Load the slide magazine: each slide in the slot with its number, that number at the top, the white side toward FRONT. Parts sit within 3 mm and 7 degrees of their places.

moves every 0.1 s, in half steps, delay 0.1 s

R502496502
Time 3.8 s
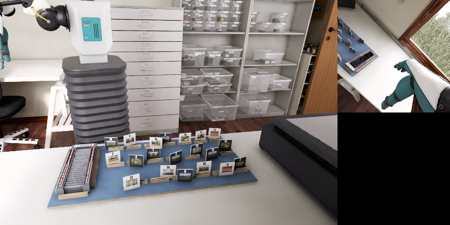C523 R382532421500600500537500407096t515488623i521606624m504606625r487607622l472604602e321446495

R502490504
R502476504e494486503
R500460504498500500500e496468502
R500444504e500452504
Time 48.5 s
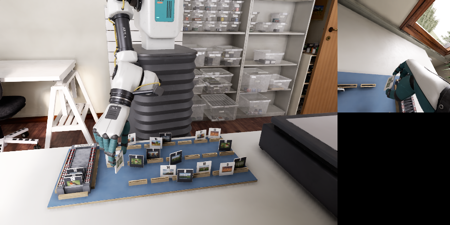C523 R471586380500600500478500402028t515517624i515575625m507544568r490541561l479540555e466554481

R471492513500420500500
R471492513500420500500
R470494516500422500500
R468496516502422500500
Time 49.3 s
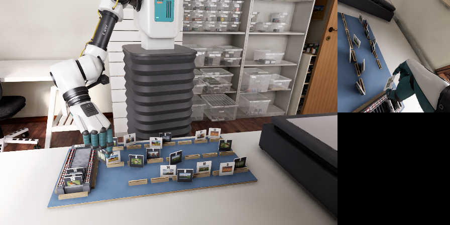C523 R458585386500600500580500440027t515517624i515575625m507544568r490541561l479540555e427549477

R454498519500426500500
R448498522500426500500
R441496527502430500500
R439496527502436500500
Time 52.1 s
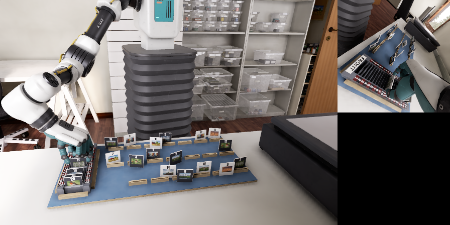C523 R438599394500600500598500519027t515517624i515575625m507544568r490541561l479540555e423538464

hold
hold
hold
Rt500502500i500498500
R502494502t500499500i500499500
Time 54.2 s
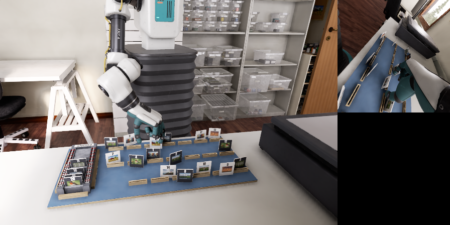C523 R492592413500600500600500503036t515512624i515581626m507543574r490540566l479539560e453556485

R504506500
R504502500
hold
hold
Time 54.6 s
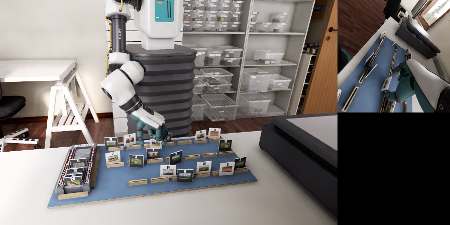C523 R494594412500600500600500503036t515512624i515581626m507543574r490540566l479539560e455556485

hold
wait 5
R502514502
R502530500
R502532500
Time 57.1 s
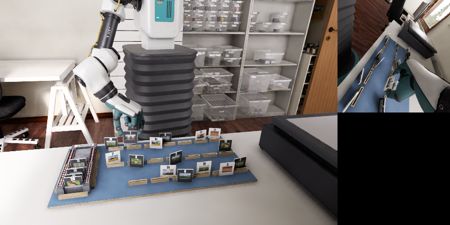C523 R472585414500600500600501509027t515517624i515575626m507543569r490541561l479540555e428552484

R375496512500490500500
R383498512500490500500
R394498510500492500500
R420498507500494500500
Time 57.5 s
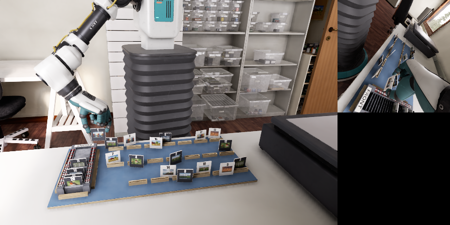C523 R445585417500600500599500516027t515517624i515575626m507543569r490541561l479540555e400535485

R448498504500496500500
R478502501
R498506500
R506506499
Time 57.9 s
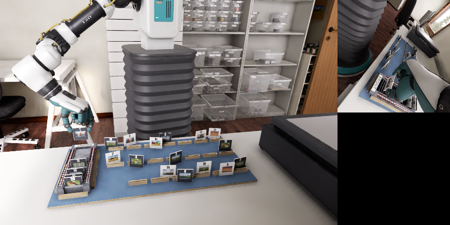C523 R433585417500600500598500519027t515517624i515575626m507543569r490541561l479540555e392526486

hold
R502500500
hold
hold
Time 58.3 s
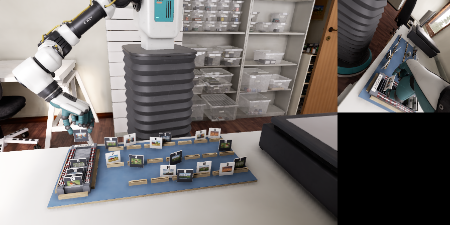C523 R433586417500600500598500519027t515517624i515575626m507543569r490541561l479540555e393528486

hold
R502512502
R502528502
R502536502t501505500m500500499
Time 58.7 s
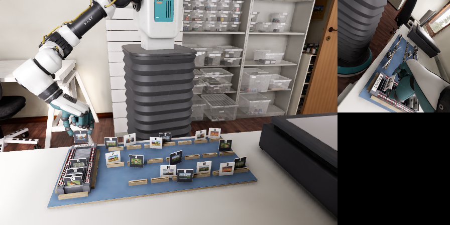C523 R433589417500600500598500519027t515517624i515575626m507543569r490541561l479540555e394529486

R502536502
R502536502
R502532502
R502524500
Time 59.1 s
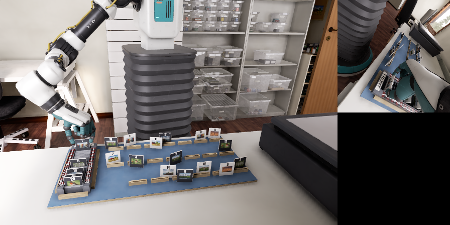C523 R433597417500600500598500519027t515517624i515575626m507543568r490541561l479540555e399534486

R502512500
R502504500
hold
R502498502
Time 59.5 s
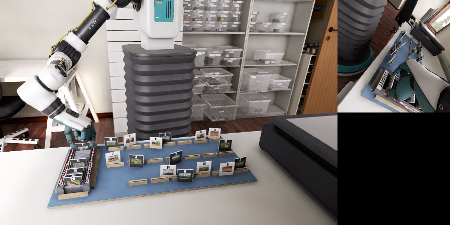C523 R434600417500600500598500519027t515517624i515575626m507543568r490541561l479540555e401537486

hold
hold
R500496502t500502500i500498500
R500494502t501500500i500499500
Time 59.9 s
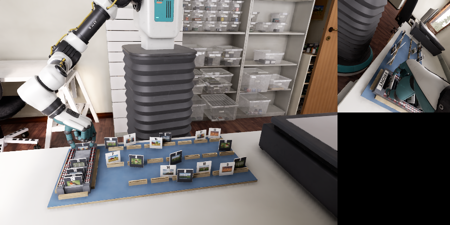C523 R434600417500600500598500519027t515517624i515575626m507543568r490541561l479540555e401537486

R502492502t500498500i500502500
R502488500t500496500i500504500
R502476500t500494500i500507500m500500502r500500501l500500501
R508466499t500497500i500505500m500500504r500500502l500500502
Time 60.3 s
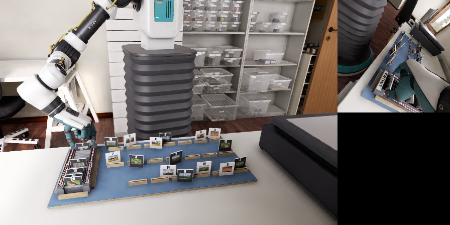C523 R434598417500600500598500519032t515514624i515578626m507543568r490541561l479540555e400536486

R539462489500506500500m500500505r500499503
R576468479500512500500r500499503l500500502
R603478470500516500500i500499500m500500502
R615490465500518500500r500500502
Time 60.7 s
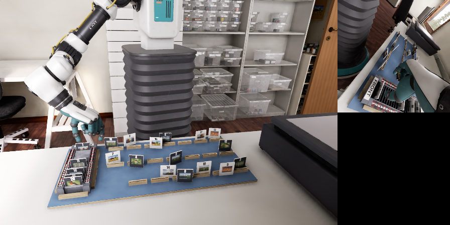C523 R444592414500600500599500514036t515512624i515582626m507543573r490540564l478540558e402537485

R619496464500518500500l501499502
R617496464500518500500m500500501
R607498467500518500500l500499501
R594500473500516500500
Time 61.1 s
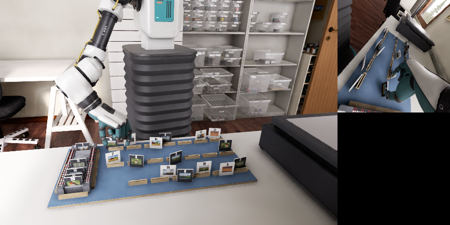C523 R468591406500600501600500500035t515512624i515581626m507543574r491540566l479539560e426549480

R568502482498512500500
R543504489498506500500
R519506494
R510508497
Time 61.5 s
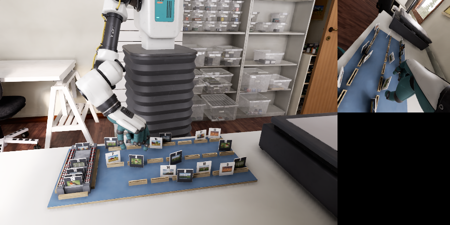C523 R480593402500600500600500493035t515512624i515581626m507543574r491540566l478539560e442553478

hold
R502502500
hold
R502498502
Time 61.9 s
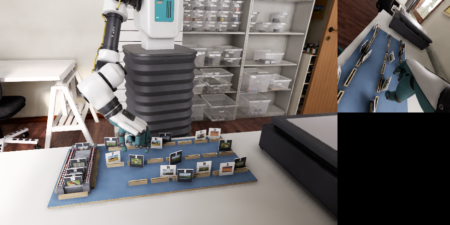C523 R481594402500600500600500493035t515512624i515581626m507543574r491540566l478539560e444553478

hold
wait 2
R502514502500502500500
R502528502
R502530502
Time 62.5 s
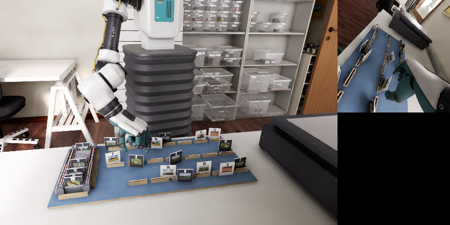C523 R481595402500600500600500493035t515512624i515581626m507543574r491540566l478539560e444553478

R502520502t500505500i500495500
R502510502
Ri500494500
Rt499504500
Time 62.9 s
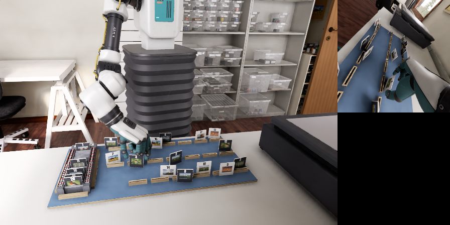C523 R481601402500600500600500492030t516515624i515577626m507543574r491540566l478539560e445553478

Ri500494499m500500499l501500499
Rt500504500m500500497r500501498l501500498
R500494502t501505499i501493499r500500497l501500497
R500476502i501495499m500500497
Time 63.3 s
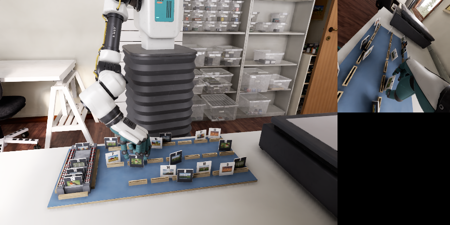C523 R481601402500600500600500492028t515516625i515574626m507543573r491540565l479539559e445553478

R498454502m500500497r499500497l500500498
R490430503500498500500l500501498
R473422507500496500500
R433440514500488500500
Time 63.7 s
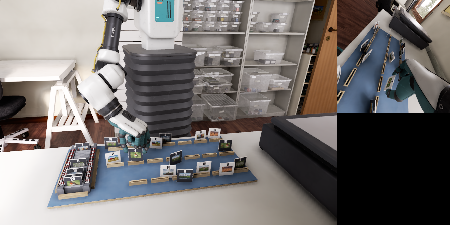C523 R480593402500600500600500493027t515517624i515574625m507543569r490540562l479540556e443553478

R392470523500482500500
R368490527500478500500
R366494528500478500500
R376496526502480500500
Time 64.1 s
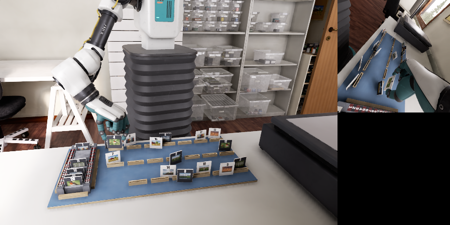C523 R461585405500600499600500504027t515517624i515574625m507543569r490540561l479540555e420546478

R390496523502482500500
R415498518500486500500
R447500512500490500500
R477504507
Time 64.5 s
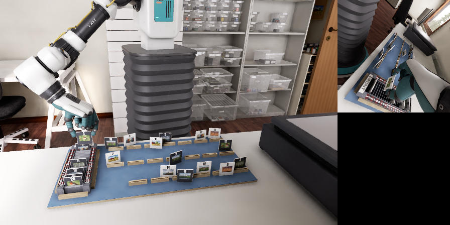C523 R438585410500600500599500517027t515517624i515574625m507543569r490540561l479540555e401533480

R498504500
R506506497
hold
hold
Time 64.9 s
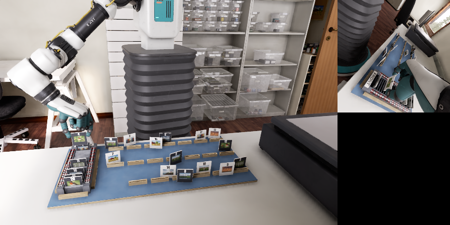C523 R435586410500600500598500519027t515517624i515574625m507543569r490540561l479540555e400533480

hold
R502514502
R502528502498500500500
R502538504
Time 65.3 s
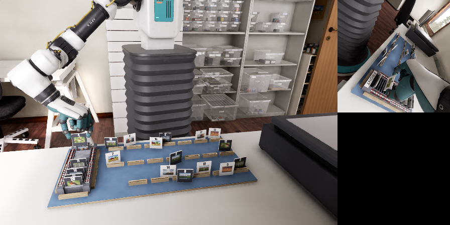C523 R435588410500600500598500519027t515517624i515574625m507543569r490540561l479540555e401534480

R502538502
R502536502
R502530502
R502522502
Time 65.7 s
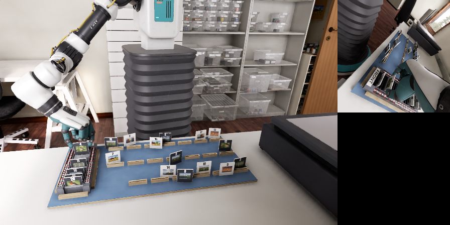C523 R435596410500600500598500519027t515517624i515574625m507543569r490540561l479540555e405538481

R500514502
hold
hold
hold
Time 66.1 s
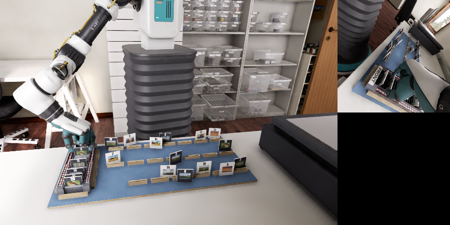C523 R435600410500600499598500519027t515517624i515574625m507543569r490540561l479540555e407539481

R502496500t501502500i500498500
R502494500t499500500i500499500
R502492502t500498500i500502500
R502486502t500496500i500504500
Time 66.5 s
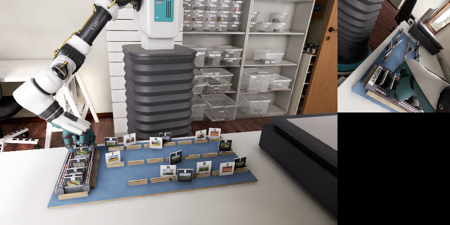C523 R435600410500600499598500519029t515516624i515575625m507543569r490540561l479540555e408539480

R502472502t500496500i500505500
R510460499i500504500m500500501r500500501l500500501
R551462486500504502500t500499500i500503500m500500503r500500502l500500502
R599474472500508500500m500500504l500499503
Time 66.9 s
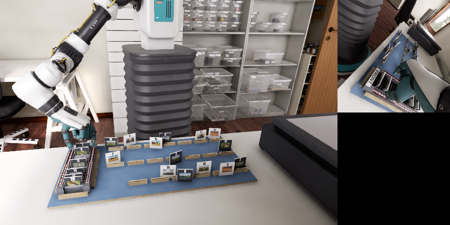C523 R436594410500600499598500519035t515512624i515580625m507543570r490540562l479540556e405538481

R629484463500508500500r500500502
R634490460500508500500m500500502r500500502l501499502
R631492463500508500500r500500502
R631494463500510500500r500500502
